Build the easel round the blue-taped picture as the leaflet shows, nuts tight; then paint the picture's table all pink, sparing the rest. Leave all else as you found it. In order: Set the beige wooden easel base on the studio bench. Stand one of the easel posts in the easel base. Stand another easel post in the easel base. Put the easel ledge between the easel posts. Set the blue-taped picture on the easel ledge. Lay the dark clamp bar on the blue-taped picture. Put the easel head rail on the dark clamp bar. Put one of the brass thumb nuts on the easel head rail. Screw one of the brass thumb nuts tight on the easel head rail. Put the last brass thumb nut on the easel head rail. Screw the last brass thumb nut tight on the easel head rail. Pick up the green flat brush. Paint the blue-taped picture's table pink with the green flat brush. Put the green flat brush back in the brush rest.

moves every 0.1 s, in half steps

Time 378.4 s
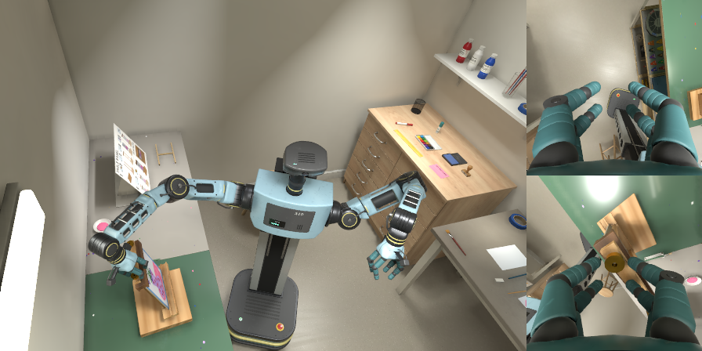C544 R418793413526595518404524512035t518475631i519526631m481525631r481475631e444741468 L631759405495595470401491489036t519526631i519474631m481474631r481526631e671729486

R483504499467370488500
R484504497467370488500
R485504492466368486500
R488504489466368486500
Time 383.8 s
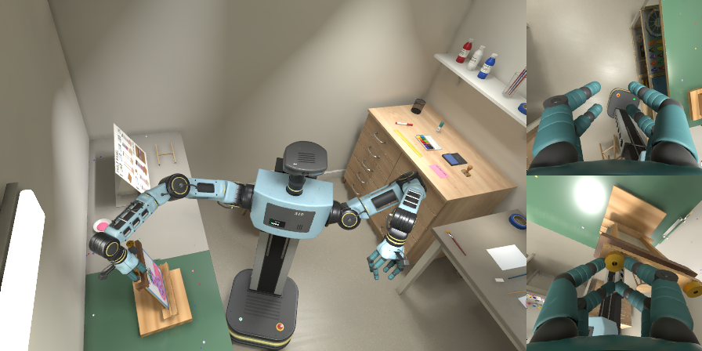C544 R420792412530594515432510572020t518482630i519518631m481507627r481495627e445739468 L632759405495595470401491489036t519526631i519474631m481474631r481526631e671729486

Rt501509497i499486495m500495498r500504498
Rt500503499i500495498m500498499r500501499
Rt500499500i500501500m500501500r500499500
Rt500497500i500503500m500503500r500497500
Rt500495500i500505500m500505500r500495500
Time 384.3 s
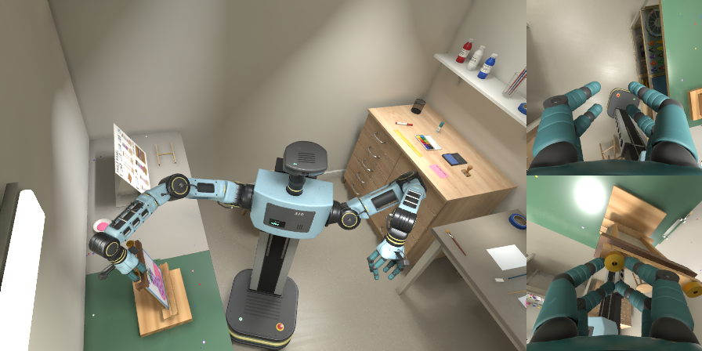C544 R420792412530594515432510572024t518480631i519521631m481509628r481493627e445739468 L632759405495595470401491489036t519526631i519474631m481474631r481526631e671729486

Rt500492500i500508500m500513502r500486502
Rt500495500i500505500m500514503r500485503
Rt500498500i500502500m500512503r500487503
R501498504498492501500r500492502
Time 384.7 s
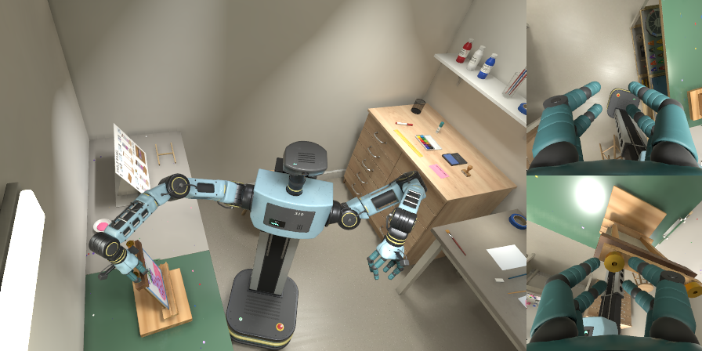C544 R420792412530594515432510572036t518474631i519526631m481521630r481480630e445739468 L631759405495595470401491489036t519526631i519474631m481474631r481526631e671729486

R496498508488454495500m500504501r500495501
R489498512476410491500r500497501
R485500511469380489500
R482504508467368488500
